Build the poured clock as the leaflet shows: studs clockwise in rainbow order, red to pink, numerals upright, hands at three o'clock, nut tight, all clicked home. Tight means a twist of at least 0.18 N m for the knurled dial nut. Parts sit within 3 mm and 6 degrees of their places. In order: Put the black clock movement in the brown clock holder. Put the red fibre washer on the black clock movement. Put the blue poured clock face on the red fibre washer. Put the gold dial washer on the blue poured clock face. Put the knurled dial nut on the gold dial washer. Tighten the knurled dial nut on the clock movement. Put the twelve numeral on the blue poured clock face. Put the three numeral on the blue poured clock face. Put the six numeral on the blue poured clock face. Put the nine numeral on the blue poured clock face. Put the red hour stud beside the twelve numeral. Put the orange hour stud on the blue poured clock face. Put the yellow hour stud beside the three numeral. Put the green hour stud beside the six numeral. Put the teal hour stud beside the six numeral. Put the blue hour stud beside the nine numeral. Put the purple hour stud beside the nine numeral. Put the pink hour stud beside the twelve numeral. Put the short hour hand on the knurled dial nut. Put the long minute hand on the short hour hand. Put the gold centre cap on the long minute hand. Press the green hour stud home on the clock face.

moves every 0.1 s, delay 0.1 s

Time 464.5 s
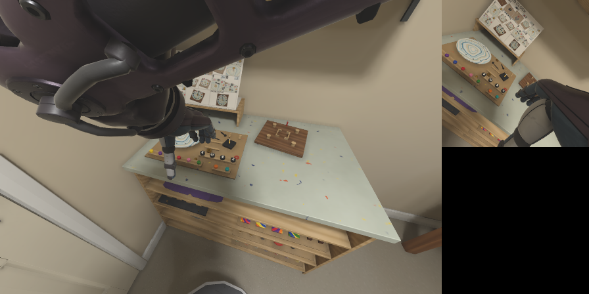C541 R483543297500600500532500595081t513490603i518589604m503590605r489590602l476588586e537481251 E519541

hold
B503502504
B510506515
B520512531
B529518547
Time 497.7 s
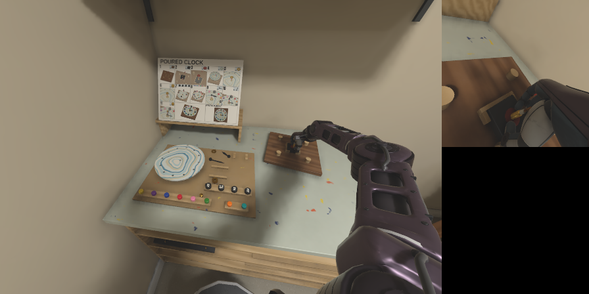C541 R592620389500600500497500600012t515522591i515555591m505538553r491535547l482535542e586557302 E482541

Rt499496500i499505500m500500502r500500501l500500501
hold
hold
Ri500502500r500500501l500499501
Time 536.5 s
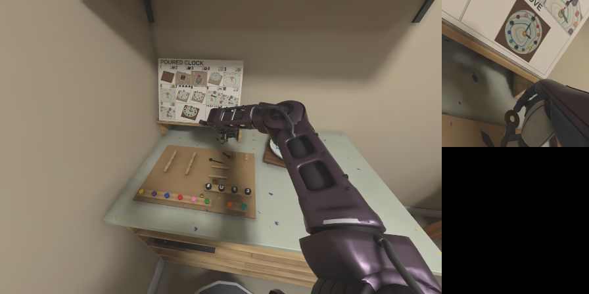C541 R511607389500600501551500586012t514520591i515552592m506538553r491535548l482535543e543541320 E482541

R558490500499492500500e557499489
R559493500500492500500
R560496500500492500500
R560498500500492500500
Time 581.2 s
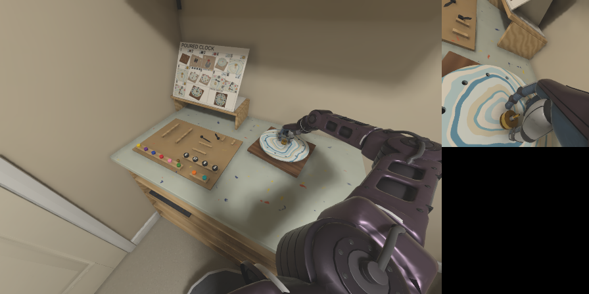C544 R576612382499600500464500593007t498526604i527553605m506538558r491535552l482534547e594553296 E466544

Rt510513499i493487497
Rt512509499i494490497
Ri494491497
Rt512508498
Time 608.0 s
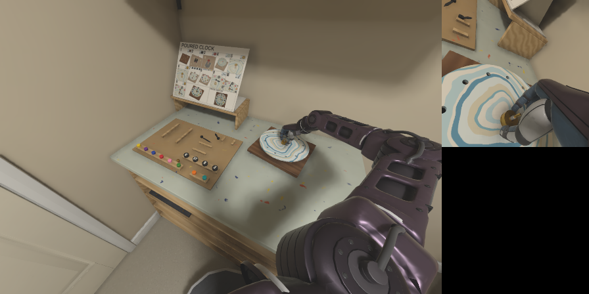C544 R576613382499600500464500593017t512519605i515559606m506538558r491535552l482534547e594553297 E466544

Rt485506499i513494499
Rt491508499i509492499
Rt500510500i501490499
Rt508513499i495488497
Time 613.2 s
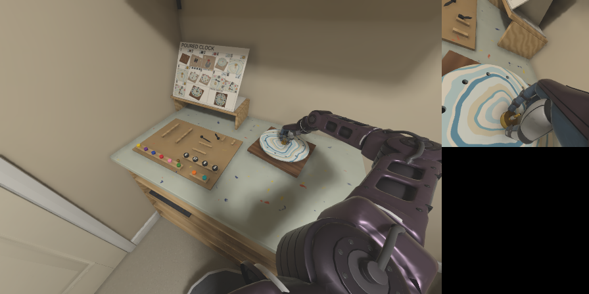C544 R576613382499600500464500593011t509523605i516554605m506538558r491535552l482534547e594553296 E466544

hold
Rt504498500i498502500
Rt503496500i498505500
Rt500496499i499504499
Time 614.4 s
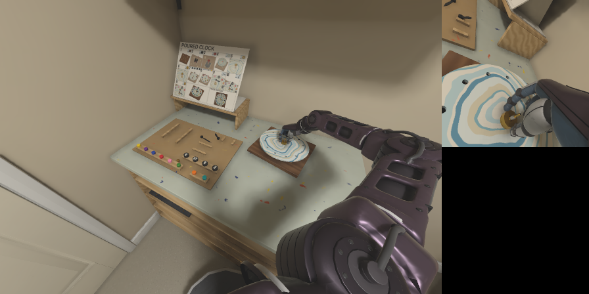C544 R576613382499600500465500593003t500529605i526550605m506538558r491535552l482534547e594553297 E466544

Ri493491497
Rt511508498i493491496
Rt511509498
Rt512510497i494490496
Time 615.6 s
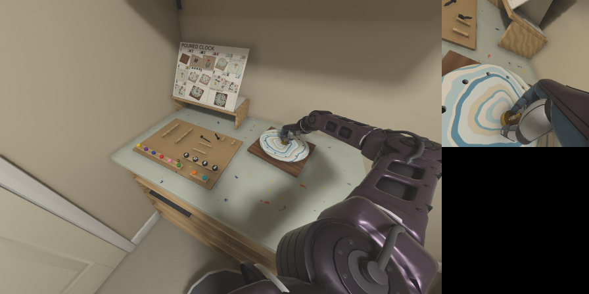C544 R576613382499600500464500593016t514520604i512559605m506538558r491535552l482534547e594553297 E466544

Rt490500500i510500500
Rt485505500i514495500
Rt486507500i513493500
Rt494509500i505492500
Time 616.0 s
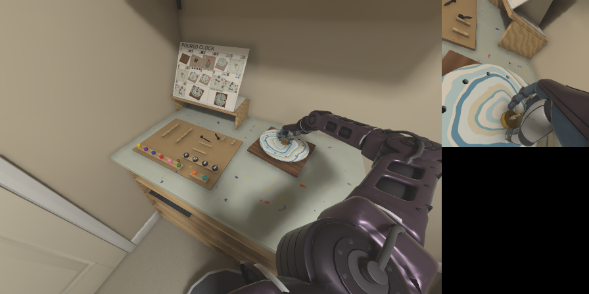C544 R576613382499600500464500593010t498523604i527554605m506538558r491535552l482534547e594553297 E466544

Rt504511500i498489499
Rt510514499i492487497
Rt512509499
hold
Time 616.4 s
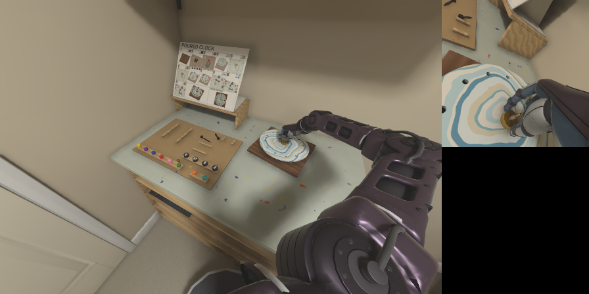C544 R576613382499600500465500593003t500528605i524550606m506538558r491535552l482534547e594553297 E466544

Rt512508498
Ri495490496
Rt512510497i494490495
Rt512511496i493490495
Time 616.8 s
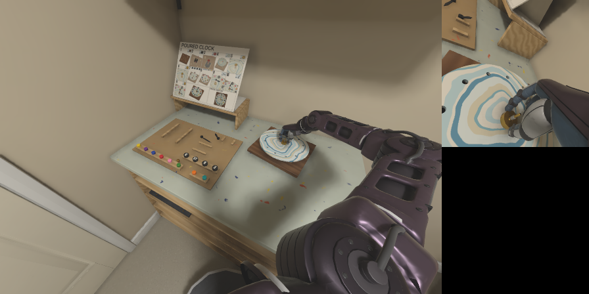C544 R576613382499600500464500593007t503526605i522552606m506538558r491535552l482534547e594553297 E466544

Rt513512496i494489495
Rt512513496i495488496
Rt511514496
Rt506500500i497501500
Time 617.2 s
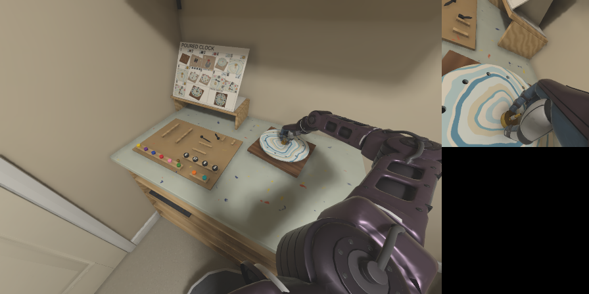C544 R576613382499600500464500593011t510523605i514555606m506538558r491535552l482534547e594553297 E466544

Rt504498500i498503500
Rt502496500i498504500
Rt499497500i501503500
Rt492499500i507501500
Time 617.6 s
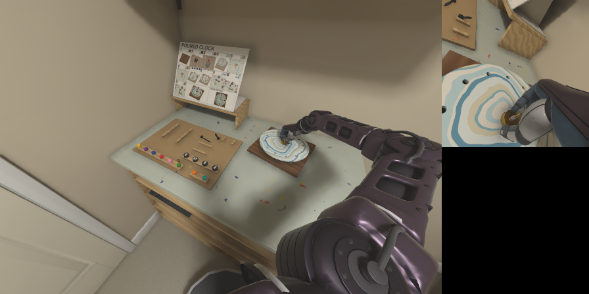C544 R576613382499600500464500593017t514519605i512559606m506538558r491535552l482534547e594553297 E466544

Rt486503500i512497500
Rt485507499i514494499
Rt491508499i509493499
Rt500510499i501491498
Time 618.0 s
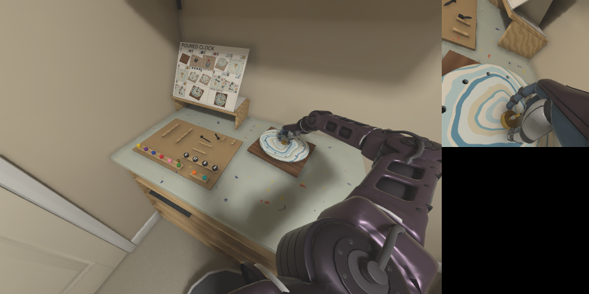C544 R576613382499600500464500593009t499524604i527554605m506538558r491535552l482534547e594553297 E466544

Rt508512499i494487497
Rt510513499i492486497
Rt512508500i494490498
Rt511508499i494491497
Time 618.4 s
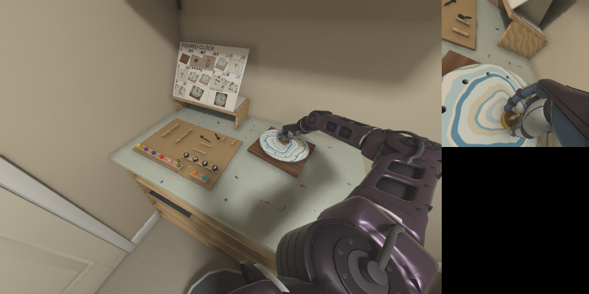C544 R576613382499600500465500593003t501528605i525550606m506538558r491535552l482534547e594553297 E466544

Rt512509498i494491496
Rt512509497i494491495
Rt513510496i494490495
Rt513511496i494489495
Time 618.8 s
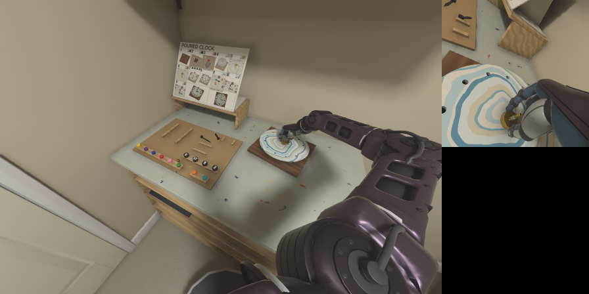C544 R576613382499600500464500593009t505524604i520553605m506538558r491535552l482534547e594553297 E466544

Rt512513496i494489496
Rt511514496
hold
Rt504499500i498502500
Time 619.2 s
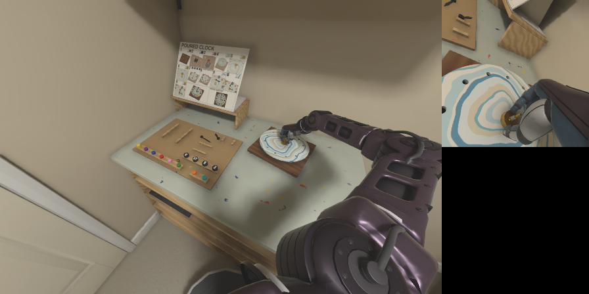C544 R576613382499600500464500593011t511523605i513555605m506538558r491535552l482534547e594553297 E466544

Rt503496500i499505500
hold
Rt496498500i505503500
Rt489501500i511499500
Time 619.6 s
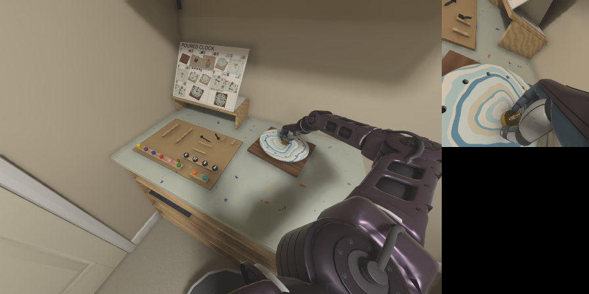C544 R576613382499600500464500593017t513519605i513559605m506538558r491535552l482534547e594553297 E466544

Rt485505500i514495500
Rt488508500i511492500
Rt496509499i504491499
Rt505512499i496488498
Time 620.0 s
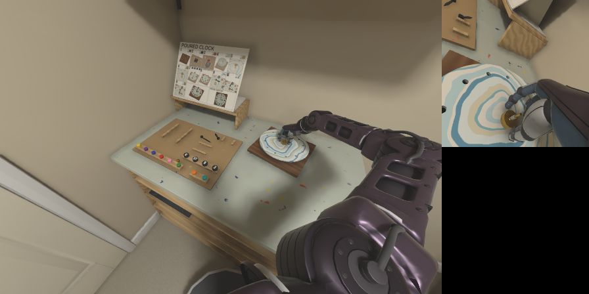C544 R576613382499600500464500593007t498525605i527552605m506538558r491535552l482534547e594553297 E466544

Rt510514498i492487496
Rt511509499i493490497
Rt511508499
Ri496491497
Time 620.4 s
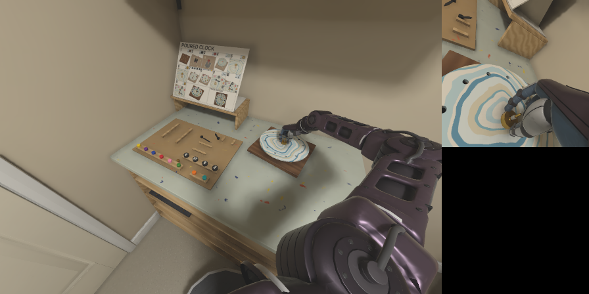C544 R576613382499600500464500593004t501528605i524550606m506538558r491535552l482534547e594553297 E466544

Ri496491497
Rt511509498
Ri495490496
Ri495490496
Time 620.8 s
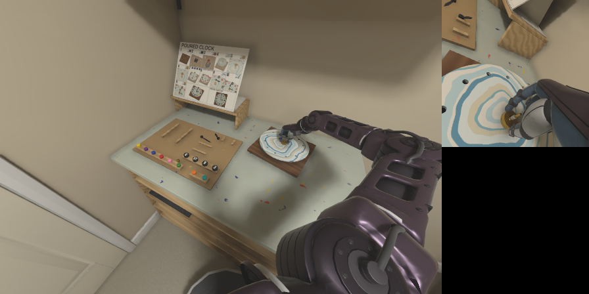C544 R576613382499600500464500593005t502527604i523551606m506538558r491535552l482534547e594553297 E466544

Rt511510498
Ri496490496
Rt502499500i499502500
Rt500497500i501504500
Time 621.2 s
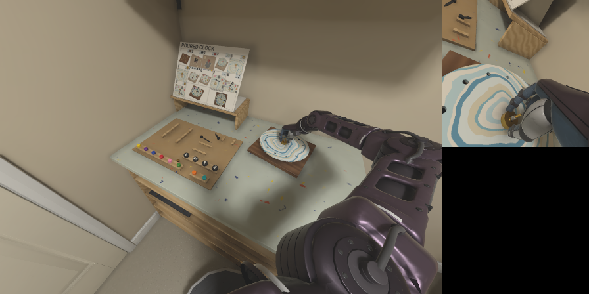C544 R576613382499600500464500593007t503525604i521552606m506538558r491535552l482534547e594553297 E466544

Rt500496500i502505500
Rt498498500i503503500
Rt496500500i504500500
Rt495503500i505497500
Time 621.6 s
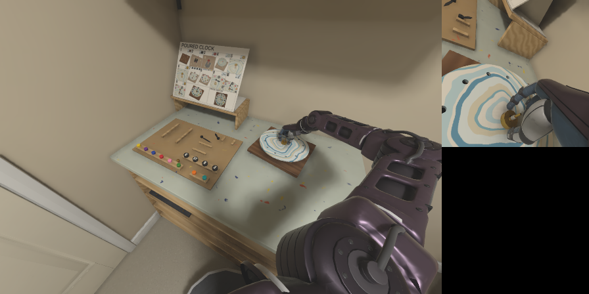C544 R576613382499600500464500593013t501522604i524557606m506538558r491535552l482534547e594553297 E466544

Rt495504500i504496500
Rt499505500i501495499
Rt505509499i497491498
Rt510512499i493488497
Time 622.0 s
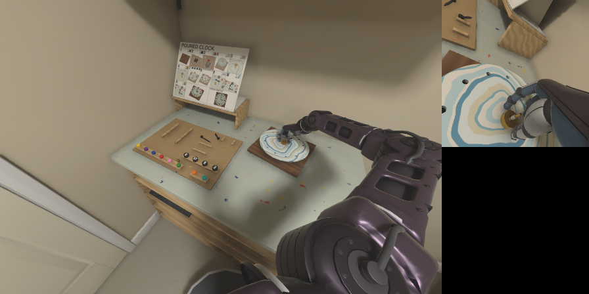C544 R576613382499600500464500593005t498527604i527551605m506538558r491535552l482534547e594553297 E466544

Rt511512498i493487496
Rt512508500i494490497
hold
Ri494491497
hold
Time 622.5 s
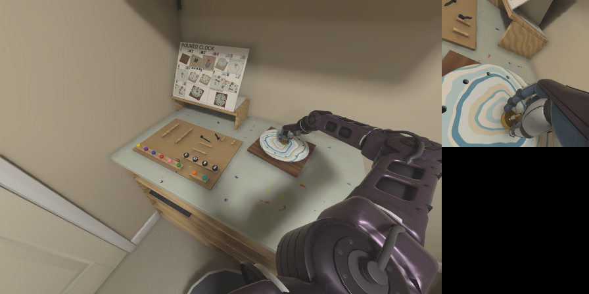C544 R576613382499600500464500593005t501527605i525550606m506538558r491535552l482534547e594553297 E466544

Rt510509499
Ri496490496
Ri496490496
Rt511510498
hold
Rt505509498i497492497
Rt500502500i501499499
Rt497498500i504503500
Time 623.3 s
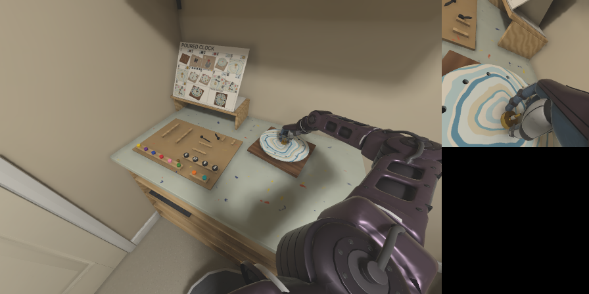C544 R576613382499600500464500593006t501527604i523551606m506538558r491535552l482534547e594553297 E466544

Rt500496500i502504500
Rt504494500i497506500
Rt509494500i491506500
Rt511495500i488504500
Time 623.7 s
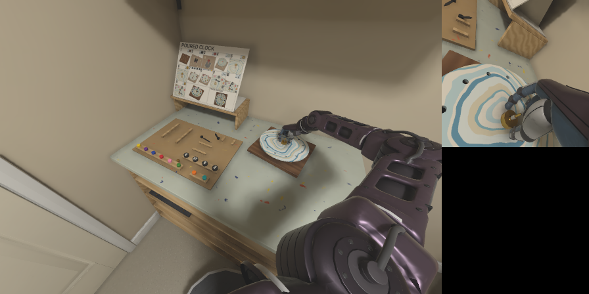C544 R576613382499600500464500593012t502522604i524556605m506538558r491535552l482534547e594553297 E466544

Rt499501500i501499500
Rt502500500i498500500m500499503r500500501l500500501
Rt504499500i497501500m500499504r500499503
hold
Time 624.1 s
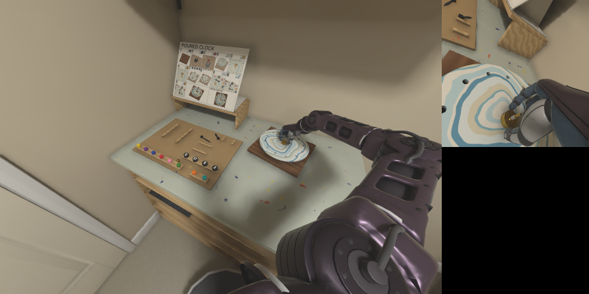C544 R576613382499600500464500593015t507521605i519558606m506538559r491535553l482534547e594553297 E466544

Rt504507500i495497500m500499502l500498503
Rt501506500i498495500
Ri499494500l500499502
Rt500503499i500497499
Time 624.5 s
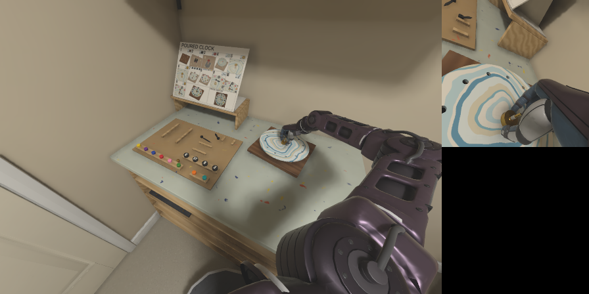C544 R576613382499600500464500593013t512522605i512557606m506536562r491534555l482532550e594553297 E466544

Rt501507498i501493498l500500499
Rt501512497i502489497m500500498r500500498l501500498
Rt501515496i502487496m500500497
Rr500500498l501501498
Rm500500497r500500498l501500498
Rm500500497r500500498
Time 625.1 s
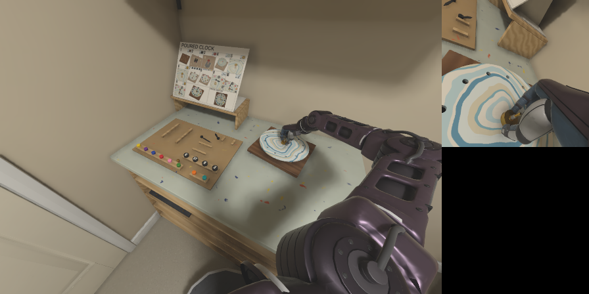C544 R576613382499600500465500594011t513523605i512556605m506536559r492534553l482533548e594553297 E466544

Rr500500498l500500498
hold
Rm500500497r500500498l500500498
hold
hold
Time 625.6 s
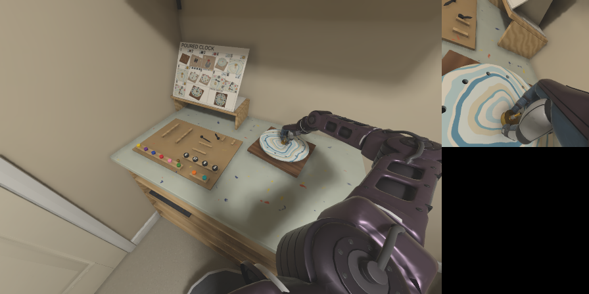C544 R576613382499600500465500594011t513523605i512556605m506537555r492534550l482533545e594553297 E466544

Rm500501498r500501498l500501498
hold
hold
hold
Rt500513496r500501499l500501499
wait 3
Rt501506498i501494498m500500501r500500501l500500501
Rt500496500i500504500m500500502r500499502
Rt498495500i501505500l500499502
Rt493497500i506503500m500500502r500499502
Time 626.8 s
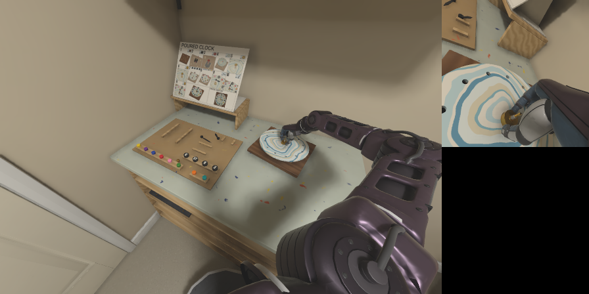C544 R576613382499600500465500594014t513521604i512558605m506537554r492535549l481535543e594553297 E466544

Rt488502500i512499500m500500502r500500502l501499502
Rt486506500i514494500
Rt490508500i510493500m500500502r500500502
Rt498510500i502491499l500500501
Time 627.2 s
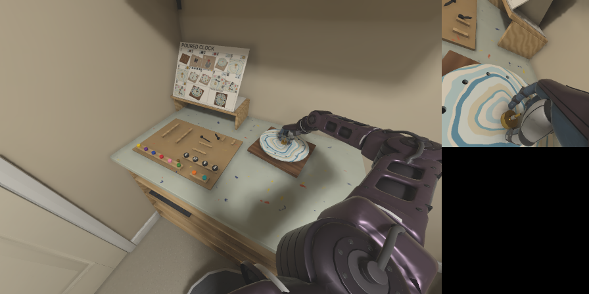C544 R576613382499600500464500593013t500522605i525557605m506537556r492535551l482534545e594553297 E466544

Rt507512500i495488498
Rt511514498i492486496m500500501
Rt512508499i494490497
Ri494491497r500500501
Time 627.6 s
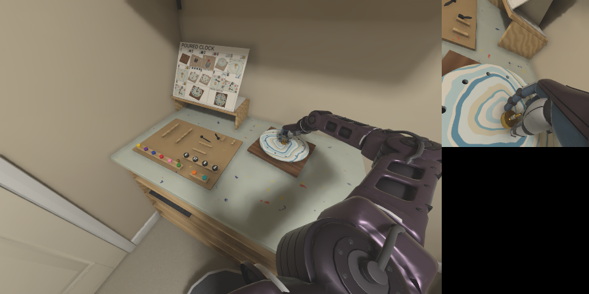C544 R576613382499600500464500593003t500529605i525551605m506537558r492534552l482534546e594553297 E466544

Rt512508499
Rt512509498i494491496
Rt512510497i494491496l500500501
Rt513510497i494490496
